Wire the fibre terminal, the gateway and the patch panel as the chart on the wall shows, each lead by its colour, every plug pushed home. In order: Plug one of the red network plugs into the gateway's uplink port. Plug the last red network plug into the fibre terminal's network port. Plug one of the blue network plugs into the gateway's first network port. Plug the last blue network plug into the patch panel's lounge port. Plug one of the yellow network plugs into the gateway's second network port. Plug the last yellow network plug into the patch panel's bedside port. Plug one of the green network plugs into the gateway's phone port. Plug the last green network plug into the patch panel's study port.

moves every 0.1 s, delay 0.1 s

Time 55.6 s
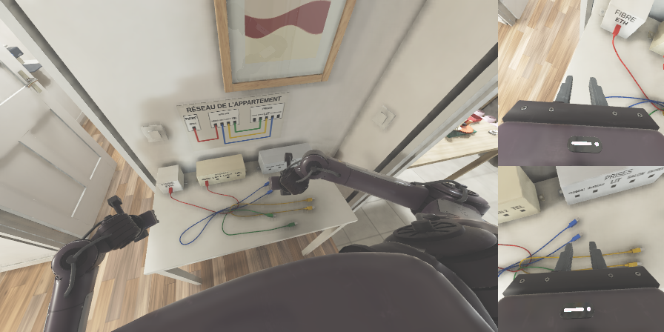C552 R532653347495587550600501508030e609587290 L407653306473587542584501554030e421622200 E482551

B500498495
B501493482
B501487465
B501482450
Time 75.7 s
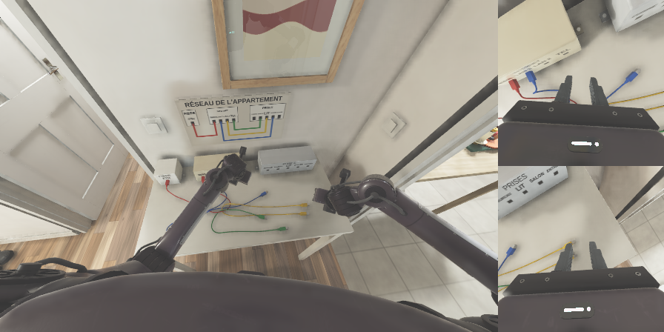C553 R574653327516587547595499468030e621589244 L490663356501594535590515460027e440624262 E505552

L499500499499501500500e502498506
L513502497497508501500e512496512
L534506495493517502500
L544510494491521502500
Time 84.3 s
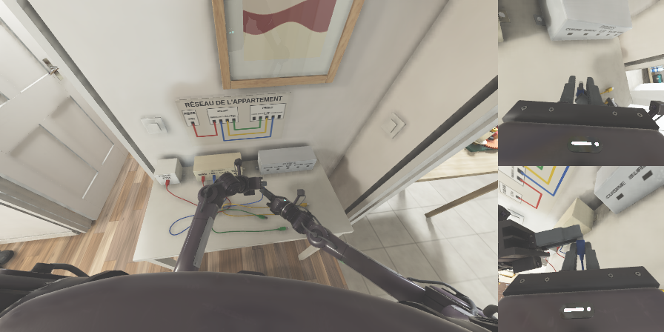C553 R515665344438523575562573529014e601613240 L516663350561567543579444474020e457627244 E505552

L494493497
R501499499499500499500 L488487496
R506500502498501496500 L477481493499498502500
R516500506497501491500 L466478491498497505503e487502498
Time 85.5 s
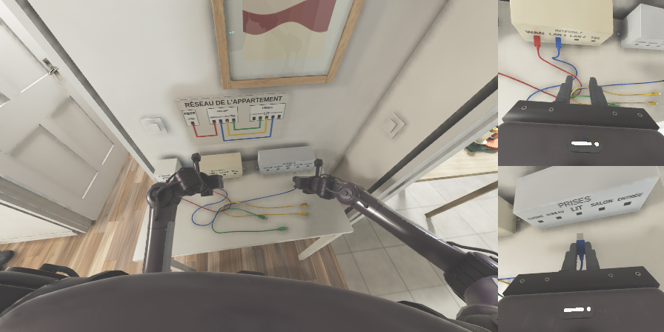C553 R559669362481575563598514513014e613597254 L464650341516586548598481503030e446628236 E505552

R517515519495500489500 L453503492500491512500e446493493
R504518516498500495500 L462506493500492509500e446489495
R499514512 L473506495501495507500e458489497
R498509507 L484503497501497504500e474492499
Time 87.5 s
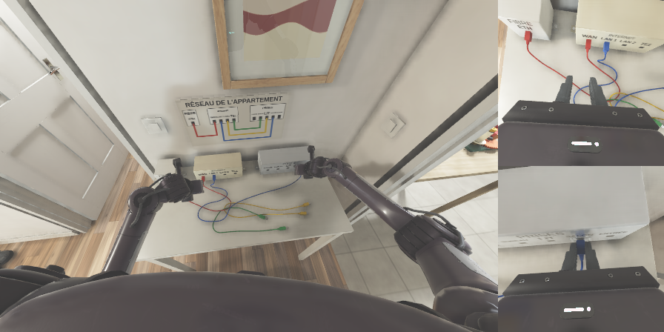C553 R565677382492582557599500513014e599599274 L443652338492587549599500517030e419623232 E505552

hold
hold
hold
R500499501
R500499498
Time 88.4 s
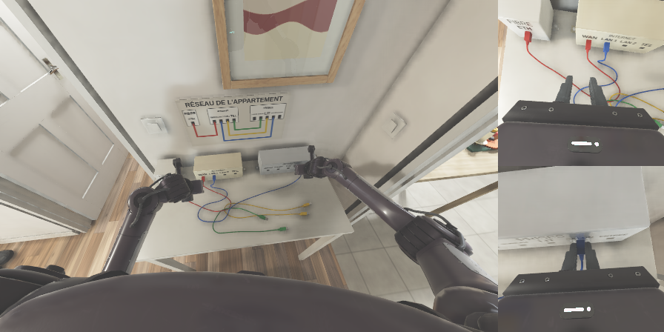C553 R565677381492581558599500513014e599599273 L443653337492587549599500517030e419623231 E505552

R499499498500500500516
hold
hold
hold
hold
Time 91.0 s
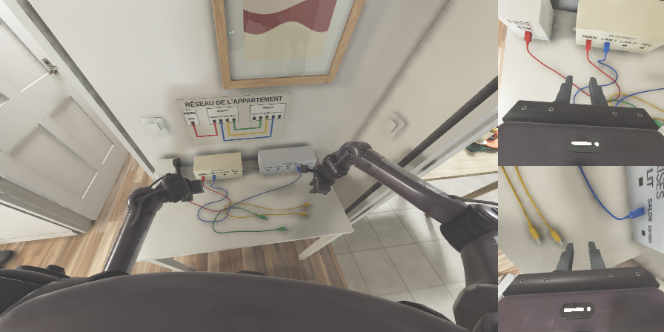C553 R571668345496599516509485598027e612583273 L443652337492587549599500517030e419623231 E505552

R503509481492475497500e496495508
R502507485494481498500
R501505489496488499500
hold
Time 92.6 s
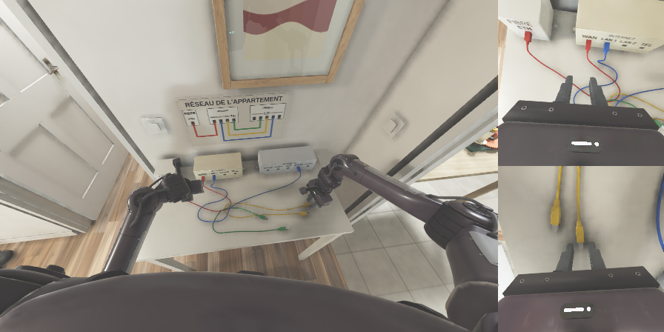C553 R573685336497600501469498595027e607586276 L443653337492587549599500517030e419623231 E505552

hold
hold
R500499499500500500473
hold
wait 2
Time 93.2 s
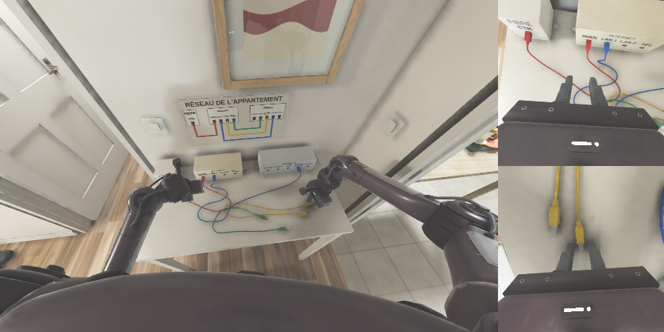C553 R573686336497600501469499595027e607586276 L443653337492587549599500517030e419623231 E505552

hold
hold
hold
hold
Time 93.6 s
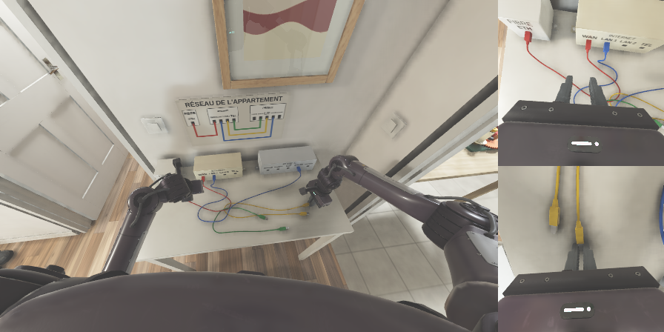C553 R573686336497600501469499595007e607586276 L443653337492587549599500517030e419623231 E505552

R499494499 L502500499501500498500
R499488499 L505501498501501496500
R496481500501498500500 L509502497502502494500
R491476500501495501500 L513503497503502491500
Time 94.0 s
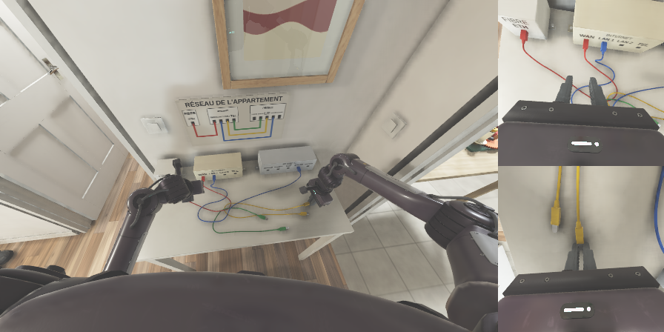C553 R573682336497600501469498595007e608586276 L445653337496586550599496516030e419623230 E505552

R477478501502489504500 L517504496504503487500
R463484503504483506500 L520505495505504485500
R452488505506478507500 L521505493505505484500
R445490506508475508500 L521504493506505483500
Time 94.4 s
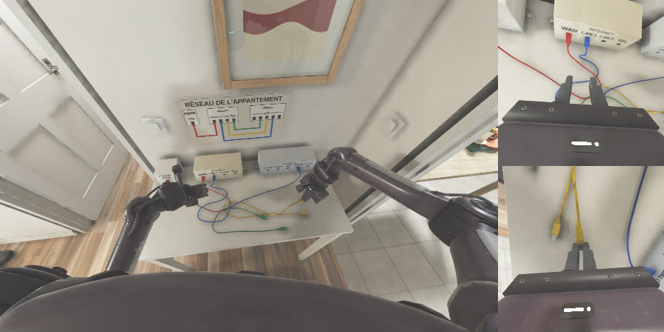C553 R561674338491599505451491587007e608584276 L453655336515582555597476510030e420622224 E505552

R443491506509474509500 L523504493506505482500
R444491505510474508500 L523504493506505482500
R445491505511475507500 L523504493506505482500
R444491505512475507500e485502512 L522504492506505482500
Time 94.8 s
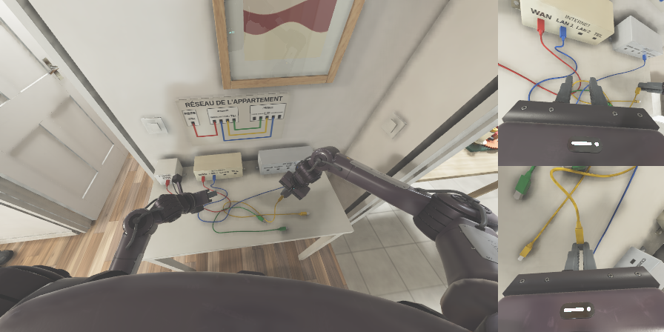C553 R536670341475596511423474559007e604585280 L463657333540569560587451500030e424621216 E505552

R444491506513476507500e484501513 L522503492506505482500
R446491505513477506500 L523503493506505483500
R450491504513479505500 L525504496506504483500
R456492504512481505500 L527504498506504483500
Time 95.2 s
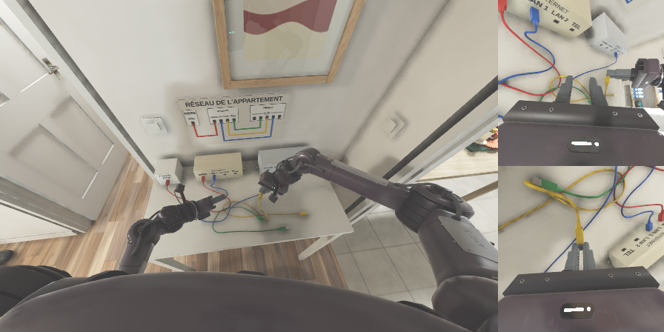C553 R512667343461591517412458521007e597586285 L473659331560550562570430488030e428620212 E505552

R465494503511485504500 L528505501506504485500
R472495502509488503500 L528505503506504487500
R481496501506492502500 L522503502504503490500
R488497500504495501500 L514502501502501493500
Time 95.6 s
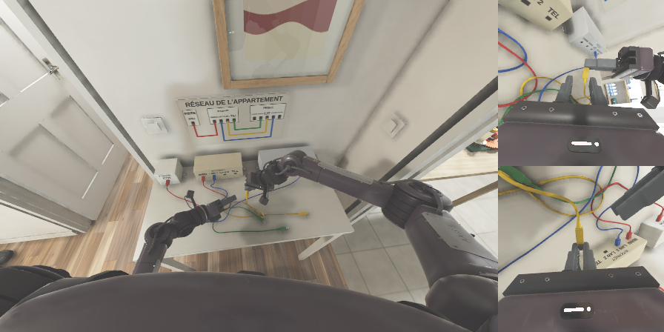C553 R497664345452585521412452495007e591587289 L485661332573530561553418478030e433623215 E505552

R494498499 L507501500
L503500499501500499500
hold
hold
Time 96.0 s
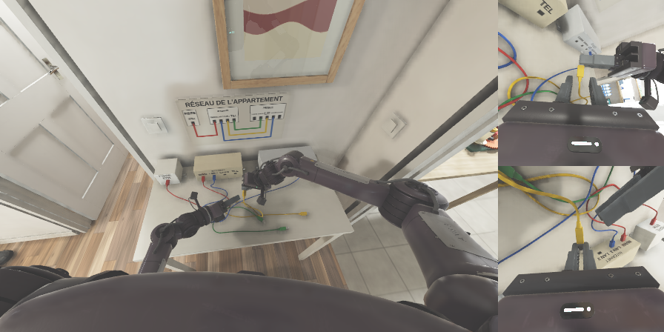C553 R495664345451585522413452492007e590588289 L488662332574526562549416476030e435623217 E505552

hold
hold
R501499499
R502499499
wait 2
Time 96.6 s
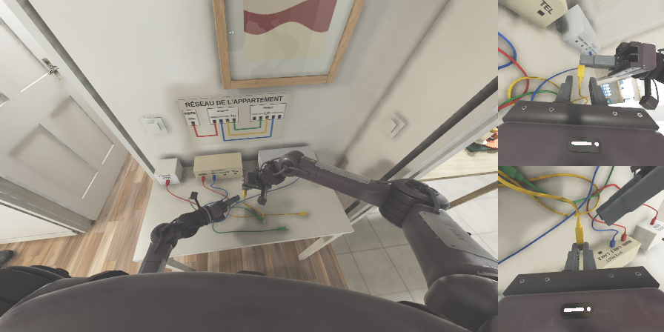C553 R495664345452585522413452492007e590588289 L488662332574526562549416476030e435623217 E505552

hold
L503501502500501500500
L508502505
R500500499 L512503508501502500500
L514504510501502499500
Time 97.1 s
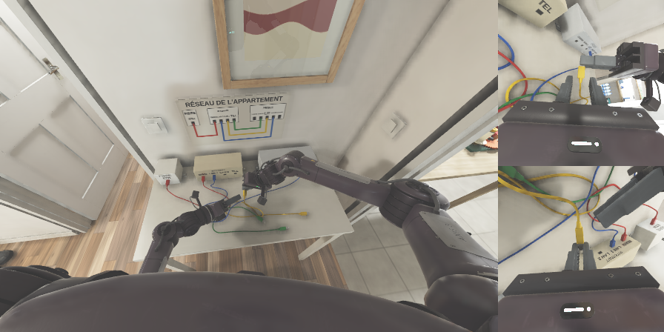C553 R495664345452585522413452492007e590587289 L489662333575526561548416476030e435624219 E505552

L513503510
L511503507
L509502504
L506501503
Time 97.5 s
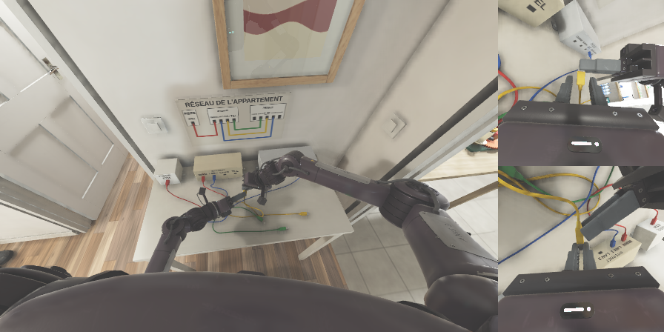C553 R495664345451585522413452492007e590588289 L495664338576524560547416474030e437626224 E505552

hold
L500499500
L500499500501500500470
L500499499
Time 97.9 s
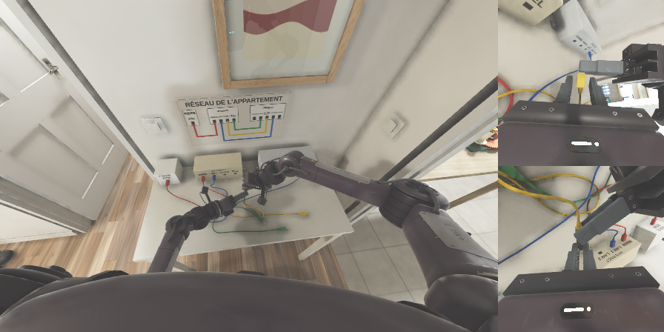C553 R495664345451585522413452492007e590588289 L496665339576525560547416474030e438626226 E505552

hold
hold
hold
hold
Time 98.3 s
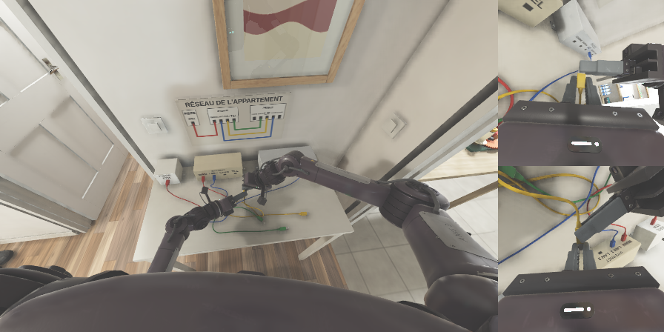C553 R495664345452585522413452492007e590588289 L496665339576524560547416474014e437626226 E505552

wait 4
L501499499
hold
hold
R500499499501500500515
R500499499501500500513
hold
hold
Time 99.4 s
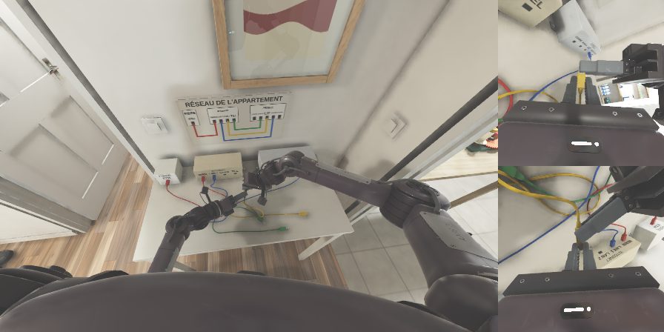C553 R495664345452585522413452491007e590587289 L496665339576524560547416474014e438626225 E505552

R499500499
L500499499
R501499499
R504493499
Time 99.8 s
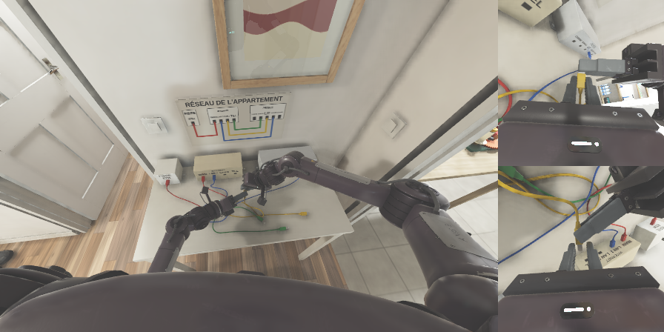C553 R495664345452585522413452491020e590588289 L497665339576524560547416474014e438626226 E505552

R507487499500499500500 L500499499500500501500
R514479498501498499500 L499500500499500502500
R522475497503496497505 L497500501498499504500
R532480494507491492500 L493501503497497510500
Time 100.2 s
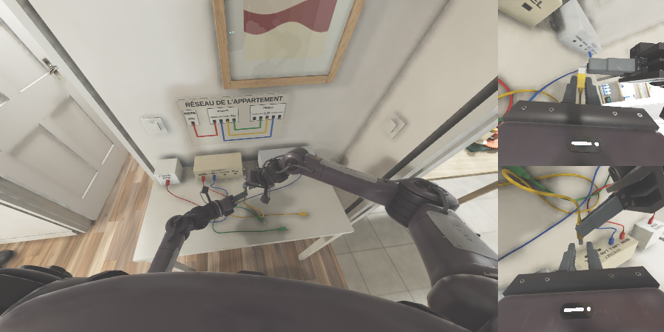C553 R499659345452585522412453490020e593585288 L496665339576526560548416474014e438626225 E505552

R539488490511487487504 L489503505496495516500
R544494488512483483500 L485504508494494521500
R548498488513481481500 L482503509493494523500
R549500488513480480500 L480503510493493524500
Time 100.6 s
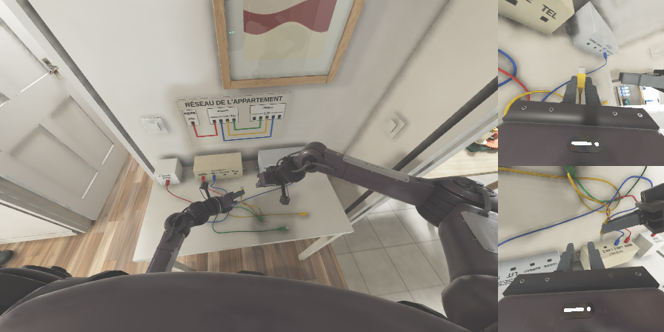C553 R515653341463589527410472467023e604577285 L492666342564545562567428483014e437626224 E505552

R549501487511480479503 L481503510494493524500
R549500487510480478500 L481502509494493524500
R549500487509479478505 L480502509494493525500
R548500487508479478500 L480501509494492525500
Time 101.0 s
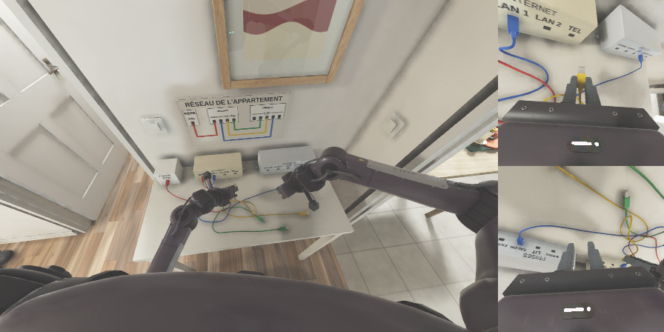C553 R537653336482592535421508439026e613570278 L483668346537570561589455497014e436626227 E505552

R548499487507480477500e515485483 L480501508494492524500
R546499487505481478500 L481504509495494521500
R543499489504482479500 L483508511496495517500
R538499489503484481500 L488514514498496511500
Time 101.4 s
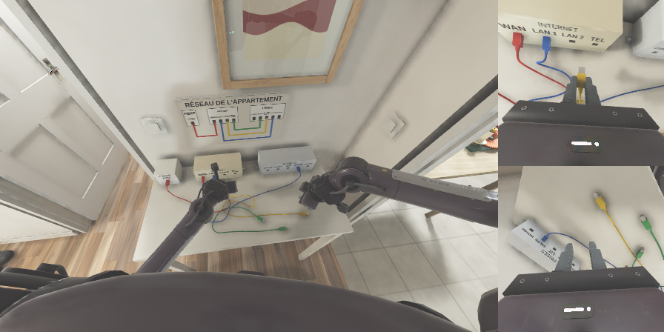C553 R558653331501591542451537421029e621564269 L475669351503583556599489510014e424625243 E505552

R532498491502487483504 L493518516499498505500
R523499493501491488500 L498516512
R514499495500495492500 L500510507
R506499497500498496500 L499505503
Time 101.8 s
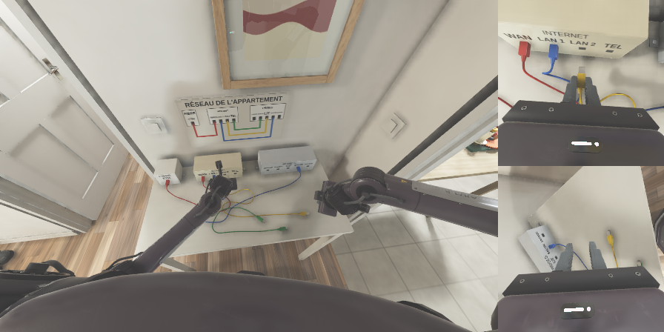C553 R572653328513587547479549415031e625562261 L471676357492584554599500513014e424624253 E505552

R500499499500499499497
hold
hold
hold
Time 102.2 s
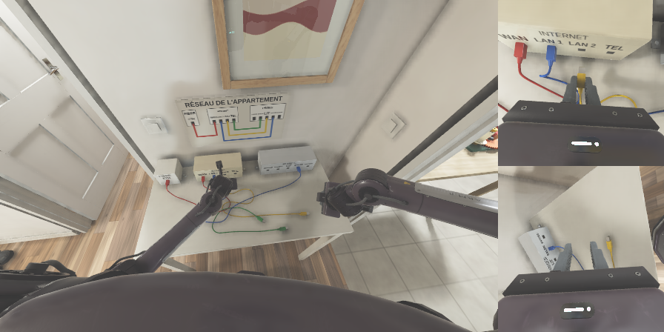C553 R574653327515587547483549415033e626562260 L471677358493584554599500513014e425624253 E505552

hold
hold
hold
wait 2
R498499499 L498499500
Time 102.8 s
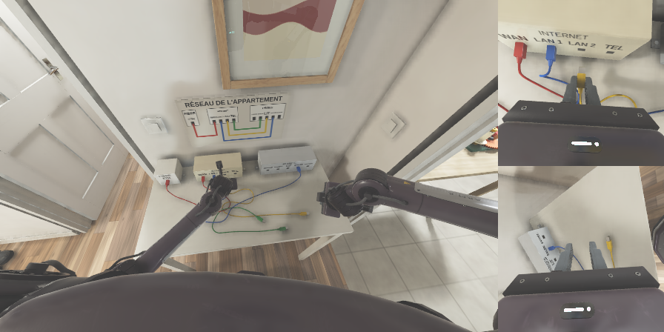C553 R574653327515587547483549415030e625562260 L471677358493584554599500513014e425624253 E505552

hold
L499500499
hold
hold
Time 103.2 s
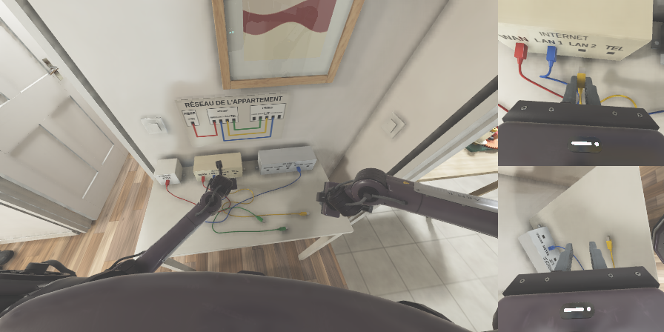C553 R574653327515587547483549415030e625562261 L471677358493584554599500513014e425624253 E505552

L498499503
L496498508501500500500
L496498513
L496498515501500500500
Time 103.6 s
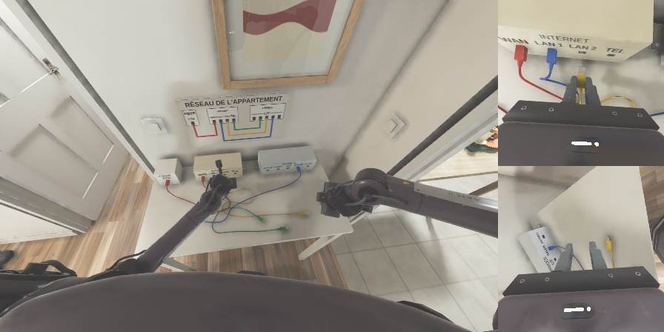C553 R574653327515587547483549415030e625562261 L471677360493584554599500513014e426624254 E505552

L497498513
L497499509
L498498507
L498499506
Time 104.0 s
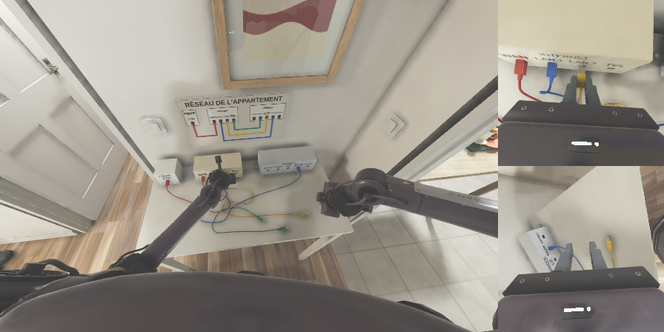C553 R574653327515587547483549415030e625562260 L469677365493583555599500513014e428624257 E505552

L498499507
L498499508
L498499508
L497499508
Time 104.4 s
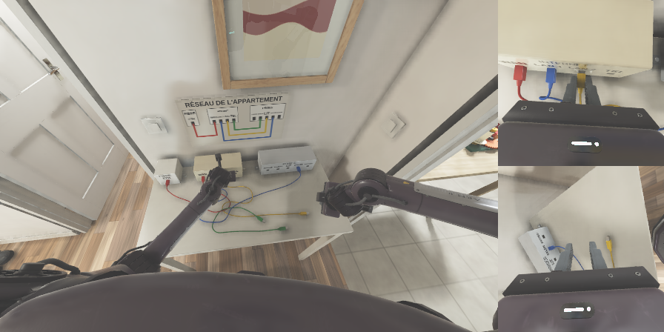C553 R574653327515587547482549415030e625562261 L469677368493584555599500513014e430624259 E505552

hold
L498499505
hold
hold
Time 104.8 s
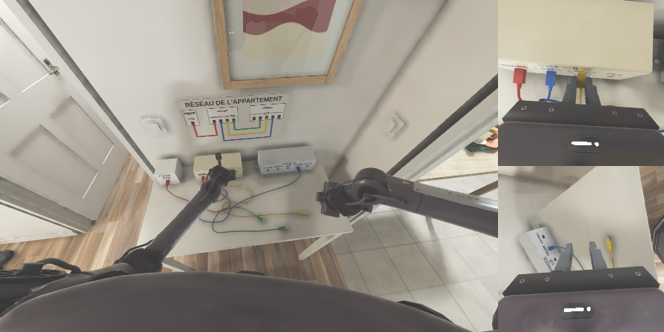C553 R574653328515587547482549415030e625562261 L469677370493584554599500513014e430624260 E505552

L498499501
L499499498
L499499497
hold
